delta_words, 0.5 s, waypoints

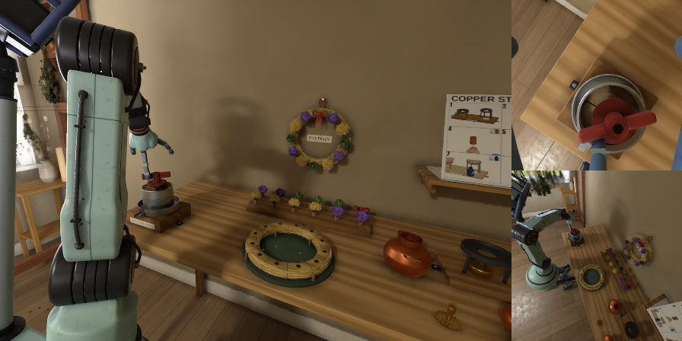R -400 225 868, -9 82 56, 93 27 -26, 142, tips 0 -82 146, 71 41 146, -73 45 145. Base. Camera 456, 1 28 96, 100 -3 0

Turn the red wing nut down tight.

R right 16 down 2 away 57 tipaway 0i500500500m502494502 B500500500
